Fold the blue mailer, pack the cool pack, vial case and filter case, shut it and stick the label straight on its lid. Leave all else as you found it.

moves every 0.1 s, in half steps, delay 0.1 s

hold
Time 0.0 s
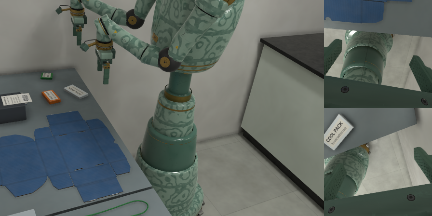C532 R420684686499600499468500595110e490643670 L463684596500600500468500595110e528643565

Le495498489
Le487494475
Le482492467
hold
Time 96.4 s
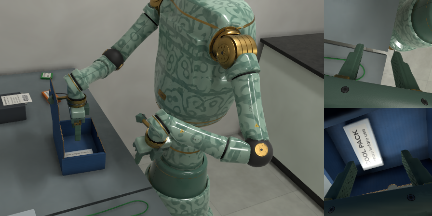C532 R446713540500600500476500597077e472668608 L512706495483593534589500545045e592663465

R463498628500538500503
R463498628500538500500
R463498628502536499504
R462498627502536499500
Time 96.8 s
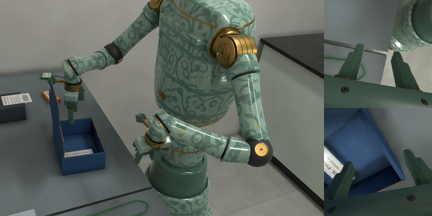C532 R437713566499600499502501600084e471670630 L512706495483593534589500545045e593663465

R461498625502538499500e507490595
R457498624502540499500e510486587
R452498622502542499504e509482579
R446498618500544500500e507478569
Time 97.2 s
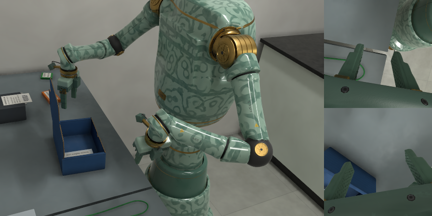C532 R426713595500600500534500594088e472667649 L512706495483593534589500545045e593663465

R439498614500546500500e504476555
R432498611500550500500e497476540
R425498605503552501500e490476524
R420504603503554501500e482478510
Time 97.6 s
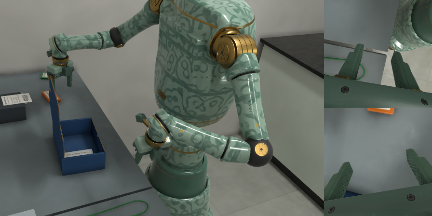C532 R413713614500600500562500579088e471662658 L512706495483593534589500545045e593663465

R422516593501552502500
R442554570501540502500
R467584540501522502500
R487566516501508502500
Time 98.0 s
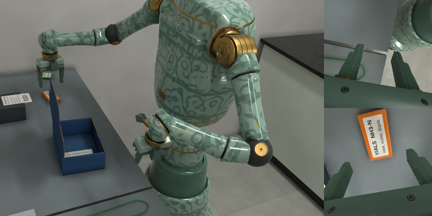C532 R400725630501600499582500557088e468660654 L512706495483593534589500545045e593663465

R497526503
hold
R501500497
hold
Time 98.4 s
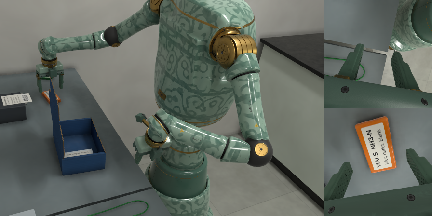C532 R400726630500600500582500557088e468661653 L512706495483593534589500545045e592663465

R498506501500500500493
R497536508500498500500
R495564513500496500494
R496562510
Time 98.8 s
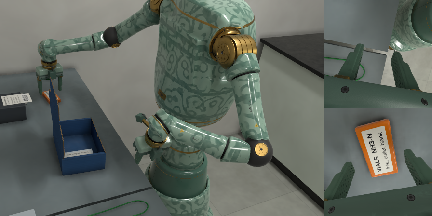C532 R399733631500600500581500558075e467662650 L512706495483593534589500545045e592663465

R498540505
R501518502
hold
R500500500
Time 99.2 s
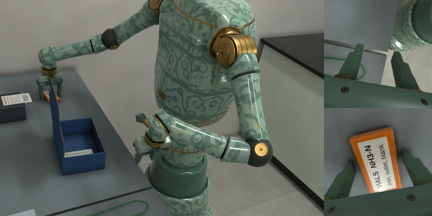C532 R399738632500600500581500559075e466662648 L512706495483593534589500545045e592663465

R500500500500500500476
hold
hold
hold
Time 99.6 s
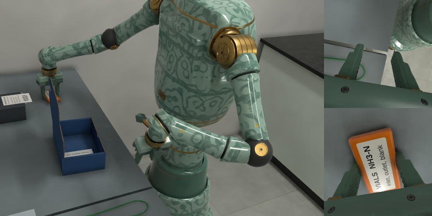C532 R399738632500600500581500559055e466662648 L512706495483593534589500545045e592663465

hold
R500498500500500500496
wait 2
R499448498
R502398495500498500500
R518380481500486500500
R535396459500474500500
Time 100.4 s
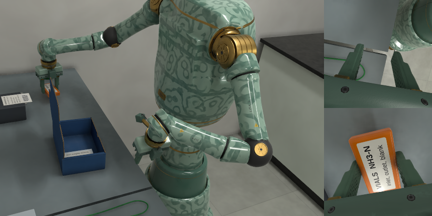C532 R400723630499600500579501562055e468661655 L512706495483593534589500545045e592663465

R555432434501458497500
R570468414501446497500
R578492402499440498500
R579498398499438498500
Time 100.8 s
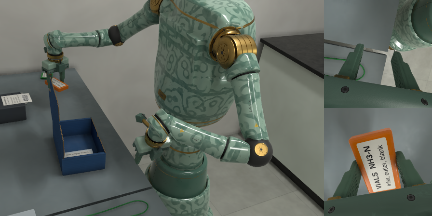C532 R413713614499600500553500585055e472662658 L512706495483593534589500545045e592663465

R573500394498440496500
R567500390499444498500
R560502384499448498500
R553502382499452498500e495524426
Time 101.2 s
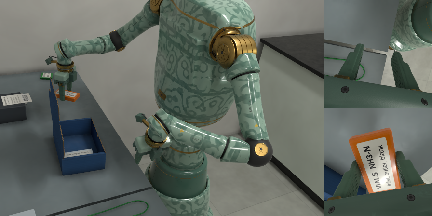C532 R428714592500600500515500599055e472667649 L512706495483593534589500545045e592663465

R546500381500458500500
R541500381500462500500
R538500380500462500500
R536500379497462499500
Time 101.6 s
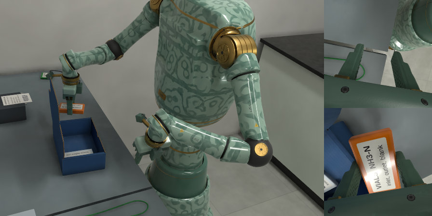C532 R437714567500600501486499599055e471670631 L512706495483593534589500545045e592663465

R536500379498462501500
R535500388498464501500
R524498427500478500500
hold
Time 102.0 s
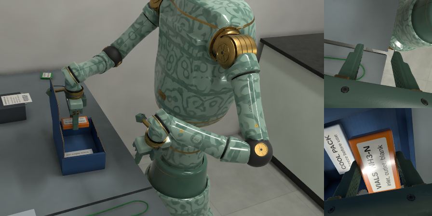C532 R444714546500600501463499593055e471668613 L512706495483593534589500545045e592663465

hold
R500500504498500501500
hold
hold
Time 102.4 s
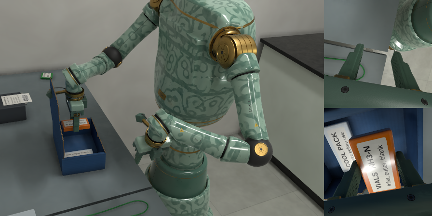C532 R444714546500600500463500593055e471668613 L512706495483593534589500545045e592663465

R500540500
R501580502
R503600501
R501592502
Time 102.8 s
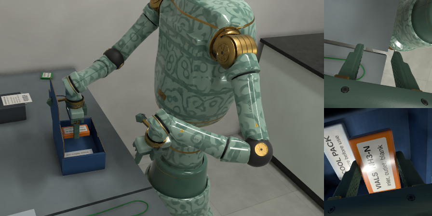C532 R444727545500600500463500593055e474670612 L512706495483593534589500545045e592663465

R501568502
R500540500498498501511
R500516500
R501506502500500500500
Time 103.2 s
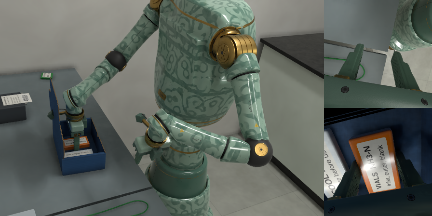C532 R444737545500600500462500593055e476671610 L512706495483593534589500545045e592663465

R501500502
hold
hold
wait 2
R500456500 L491470467
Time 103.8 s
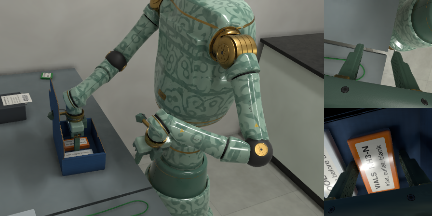C532 R444737546500600500462500593065e476671610 L512706495483593534589500545045e592663465

R500412500 L480442432
R498388501 L473426416500502500500
R499396509500504500500 L476432421
R494426544500520500500 L485454450
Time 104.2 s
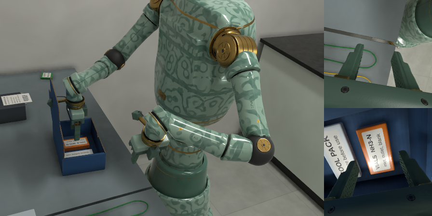C532 R444718546499600499463500593066e473670613 L508693480484593534590500544045e588653455

R489460583502538499504
R488482605502548499500
R487490609502550499500 L499500503
R487494609500550500500
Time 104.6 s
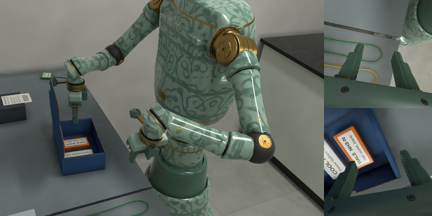C532 R441712565499600500492500600070e472671630 L507691478484593534590500544045e588652454

R485494610500550500504
R486492612502550499500e516490591
R488492611501548497500e519486587
R487494609500548500500e521480587
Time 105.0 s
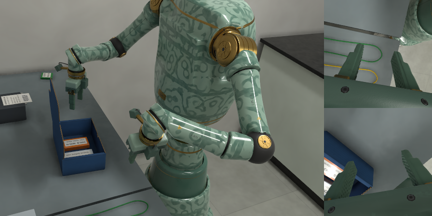C532 R438711588500600500527500596074e475669649 L507691478484593534590500544045e588652454

R487494608500548500504e523476586
R487492608502548499500e525472581
R487492609502548499500e526468578
R487494609500548500500e529464575
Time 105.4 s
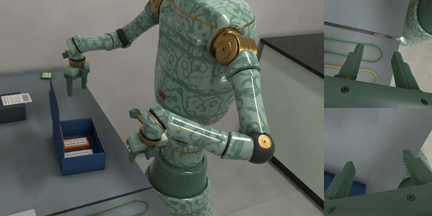C532 R435710610500600500559500581078e480663667 L507691478484593534590500544045e588652454

R489494609500548500504e531462569
R487494609502548499500e531460563
R487494608502548499500e532460556
R487494608501548502500e532462550
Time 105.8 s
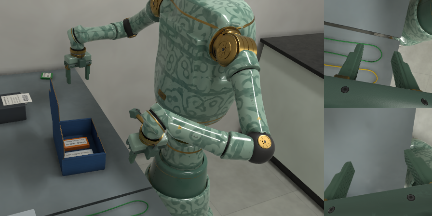C532 R431709633500600500583500556082e486655680 L507691478484593534590500544045e588652454

R487492608501548502505e532466545
R489492609502548499500e529470538
R488492607502550499500e528474530
R487494608502548499500e525480522
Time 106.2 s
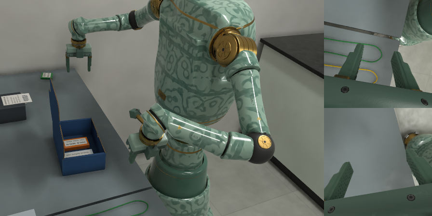C532 R428707655500600500597500523087e492649689 L507691478484593534590500544045e588652454

R488494600500544500500e520486516
R493496566500528500500
R497498525503512501500
R501500502
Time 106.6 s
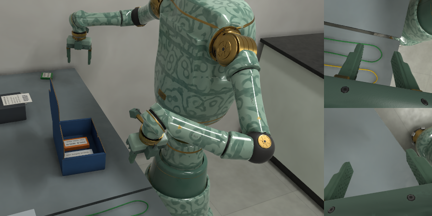C532 R426706669500600500600500501087e495647691 L507691478484593534590500544045e588652454

hold
hold
B504494504
B511485511
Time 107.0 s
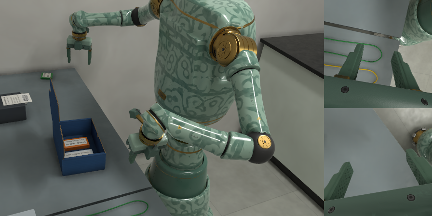C532 R424706669499600500600501503087e494647691 L507691478483593534589500545045e587652455

B520474518
B526467523
B528463525
L500498500 B528463525
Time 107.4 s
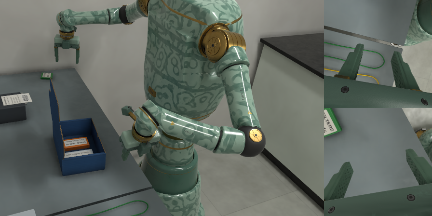C532 R405707668500600500600500508087e473647694 L498691482482593533587500550045e581652464

B525467523
B519475518
B511485510
hold
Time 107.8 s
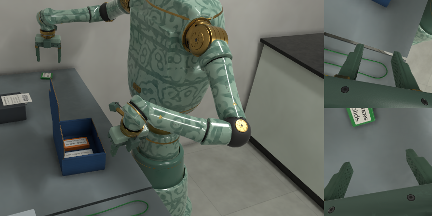C532 R388707666500600500599500514087e455647695 L491691485480593532584499554045e574651471

hold
hold
hold
R498502501
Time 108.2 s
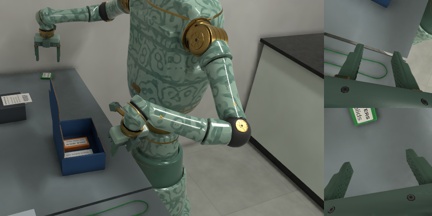C532 R389706666500600500599500513087e455647695 L492691485480593532584500554045e574651471

hold
hold
hold
hold
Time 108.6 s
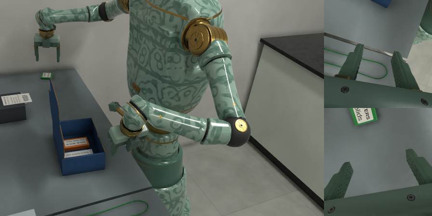C532 R389707666500600500599500513087e455647695 L492691485480593532584500554045e574651471

R486512538
R473524574
R468538589
R469552580
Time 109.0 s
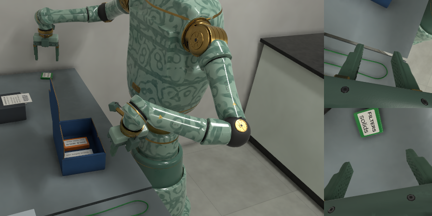C532 R384711677500600500599500513087e454648694 L491691485480593532584500554045e574651471

R479572554
R492584527
R499560509
hold
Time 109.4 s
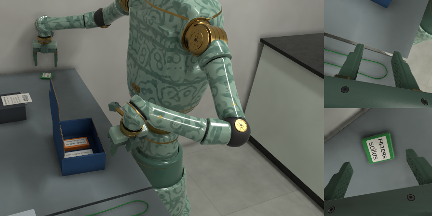C532 R381726684500600500599500513087e452654688 L491691485480593532584500554045e574651471

hold
hold
R502536499500496500497
R501568497500494500492
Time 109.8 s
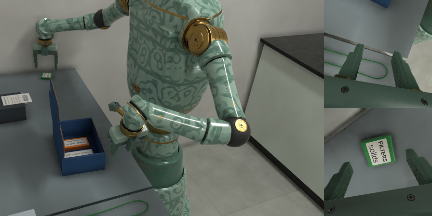C532 R381728684500600500599500514084e451655687 L492691485480593532584500554045e574651471

R501568497
R499542498500498500500
R500520500
hold
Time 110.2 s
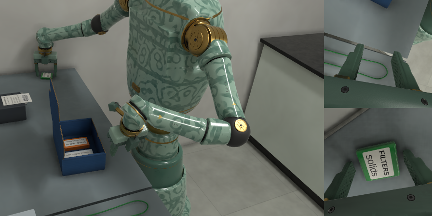C532 R381739684500600500599500516079e449659681 L491691485480593532584500554045e574651471

hold
R500498500500500500476
hold
hold
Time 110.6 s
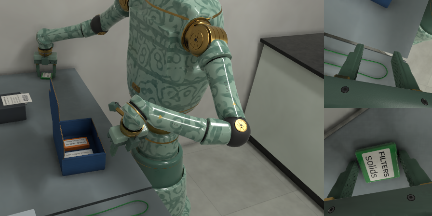C532 R381739684500600500599500516057e449659681 L491691485480593532584500554045e574651471

hold
hold
R502500499500500500496
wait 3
R500446500
R500394496500498500500
R513378475500488500500e527458554
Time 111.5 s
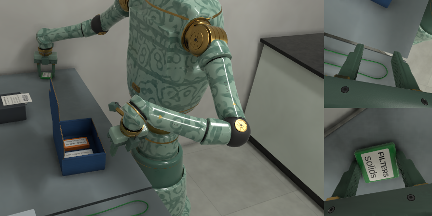C532 R381728684500600500599500517057e452655687 L491691485480593532584500554045e574651471

R528396447499476498500
R542434415499464498500
R553470393499454498500
R561494381499450498500e516508502
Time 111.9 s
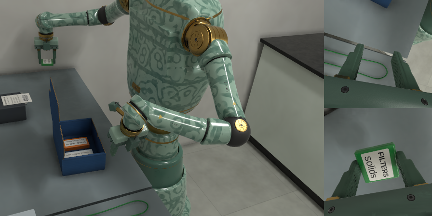C532 R388714671499600501594500535057e457650694 L492691485480593532584500554045e574651471

R562498379499448498500e507514495
R562500379499448498500e497516488
R562500379497448497500e490518480
R562500379497448497500e484524472
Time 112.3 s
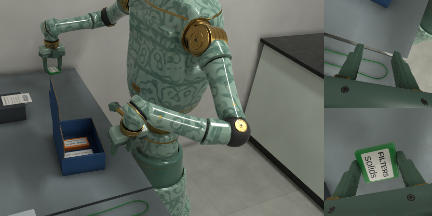C532 R401714647500600501575499566057e457653691 L491691485480593532584500554045e574651471

R563500380497448499500e480532463
R562500379499448498500e478538453
R562498379499448498500e475542441
R559498378498450501500e475546430
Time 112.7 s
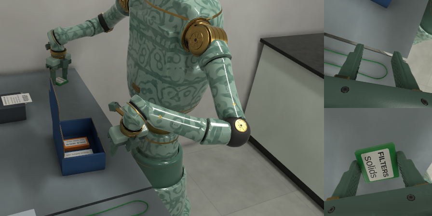C532 R414714623500600501546499589057e452661682 L491691485480593532584500554045e574651471

R557500378498452501500e478550421
R555500377499456498500e478548407
R551500379499462498500e482544399
R548500376497466499500e484538394
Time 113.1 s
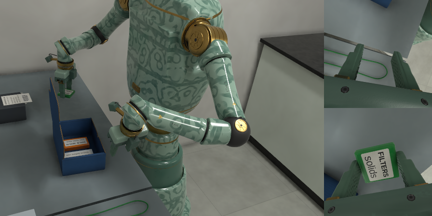C532 R426714598500600501514499599057e448671663 L491691485480593532584500554045e574651471

R546500377497470499500e488534388
R543500376500472500500e494526383
R542500374500474500500e500518381
R542500374498476501500e506510380
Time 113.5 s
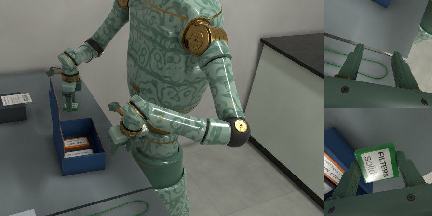C532 R436714572500600501492499600057e447676638 L491691485480593532584500554045e574651471

R541500375497476499500e513504382
R541500376497476499500e520496383
R541500376498476501500
R542500374498476501500
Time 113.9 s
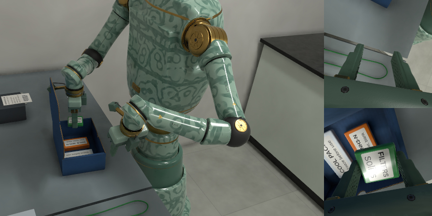C532 R445714546500600501475499597057e451675613 L491691485480593532584500554045e574651471

R539500382497478499500
R526500426497486499500
R509500475
hold
